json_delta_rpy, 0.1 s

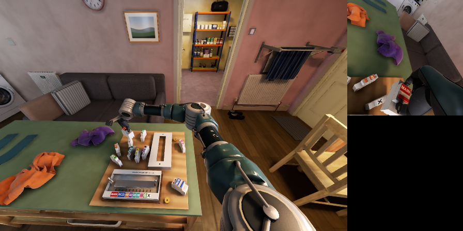R 704 -150 981, 1 -6 -100, 97 23 0, 23, tips 15 20 124, 15 71 125, 6 44 67, -9 40 59, -21 40 54. Base. Camera 122 -59 1493, 61 -49 -63, -63 -78 0

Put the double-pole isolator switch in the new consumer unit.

{"arm": {"position": {"x": -19.0, "y": 14.5, "z": 0.2}, "rotation": {"roll": 0.0, "pitch": 0.0, "yaw": -5.0}, "grip": 0.08, "little": {"little_x": -0.2, "little_y": 0.6, "little_z": -1.2}}}
